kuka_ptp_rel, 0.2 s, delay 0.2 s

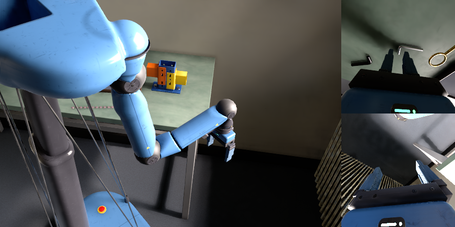R joints 15 4 111 0 -115 -15, 431 -311 102, 0 0 -100, 0 100 0, 94. L joints 82 11 88 0 -99 166, 136 638 27, 0 0 -100, 93 -38 0, 28. Torso joints 770. Base. Camera -362 -952 1237, 46 56 -69, 79 -62 3

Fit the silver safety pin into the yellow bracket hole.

L: PTP_REL {A1 -0.01, A2 0.01, A3 -0.47, A4 0.00, A5 0.47, A6 0.01}
